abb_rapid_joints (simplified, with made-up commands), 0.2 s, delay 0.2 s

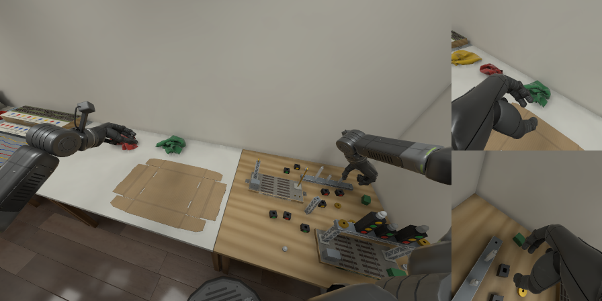R joints 97 75 -123 76 67 -86 129, 350 -659 117, 0 0 -100, -52 -85 0, 46, tips 15 16 124, 24 77 125, 7 77 125, -10 40 66, -21 39 60. L joints 57 47 -42 94 55 -57 72, 621 212 296, 27 -65 -71, -93 -37 0, 26, tips 15 -26 124, 24 -67 125, 6 -67 125, -10 -40 66, -21 -39 60. Torso joints 322. Base. Head -14 41. Camera 84 -21 660, 72 -18 -67, -24 -97 0
T_ROB_R: MoveAbsJ [97.2,75.2,-122.6,76.3,67.2,-85.7,128.6], v10, fine, tool0;
T_ROB_R: g_MoveTo 45.6;
T_ROB_R: Set_thumb [15.2,16.4,124.3];
T_ROB_R: Set_index [23.5,76.8,125.4];
T_ROB_R: Set_middle [6.5,77.2,125.3];
T_ROB_R: Set_ring [-9.7,40.1,66.4];
T_ROB_R: Set_little [-21.3,39.2,59.7];
T_ROB_L: MoveAbsJ [56.9,46.5,-42.1,93.8,55.2,-56.5,71.9], v10, fine, tool0;
T_ROB_L: g_MoveTo 26.0;
T_ROB_L: Set_thumb [14.9,-26.4,124.5];
T_ROB_L: Set_index [23.8,-67.4,125.0];
T_ROB_L: Set_middle [5.8,-67.5,125.2];
T_ROB_L: Set_ring [-9.7,-40.4,66.2];
T_ROB_L: Set_little [-21.0,-39.0,59.7];
Set_torso [321.7];
Set_base [0.0,0.0,0.0];
Set_head [-13.8,41.1];

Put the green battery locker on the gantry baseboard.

T_ROB_R: MoveAbsJ [86.3,72.6,-121.7,55.8,76.6,-78.8,126.0], v500, fine, tool0;
T_ROB_R: g_MoveTo 45.4;
T_ROB_R: Set_thumb [15.3,15.7,124.3];
T_ROB_R: Set_index [23.6,77.1,125.0];
T_ROB_R: Set_middle [6.8,76.9,125.4];
T_ROB_R: Set_ring [-10.5,40.2,66.4];
T_ROB_R: Set_little [-21.5,39.2,59.2];
T_ROB_L: MoveAbsJ [56.8,46.5,-42.1,93.8,55.3,-56.5,71.9], v10, fine, tool0;
T_ROB_L: g_MoveTo 26.3;
T_ROB_L: Set_thumb [14.8,-26.6,124.5];
T_ROB_L: Set_index [23.8,-67.5,125.0];
T_ROB_L: Set_middle [5.8,-68.0,125.2];
T_ROB_L: Set_ring [-9.7,-40.4,66.3];
T_ROB_L: Set_little [-21.6,-39.1,59.3];
Set_base [0.1,0.0,0.0];
